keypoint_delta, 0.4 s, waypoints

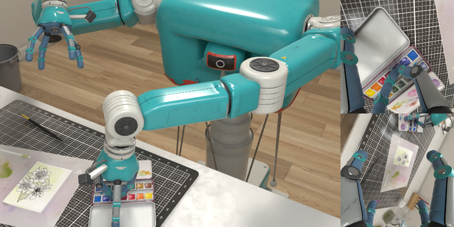R -283 457 853, 4 76 -65, -67 -46 -58, 124, tips 0 -69 124, 68 0 123, 0 68 123, -68 0 123. L -128 634 582, -17 99 0, -98 -16 -12, 0, tips 0 6 123, 86 0 116, 0 -3 123, -86 0 116. Camera 662, -1 59 81, 100 1 0

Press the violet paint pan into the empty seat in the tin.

R498500499506501506501499498t500500499i500500500m500500500r500500500 L485503493460486497458493497t500495497i501500499m500506497r500500500
